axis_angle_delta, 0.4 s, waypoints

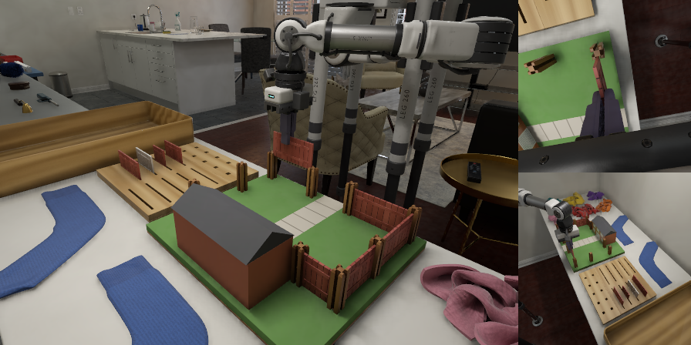R 555 43 143, 0 0 -100, -100 8 0, 3. Base. Camera 1141 483 406, -67 -60 -43, -67 74 0

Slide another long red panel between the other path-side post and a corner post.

position: 0.0 0.0 -0.9; rotation: 0.76 -0.58 -0.29 0.1; gripper: 0.0
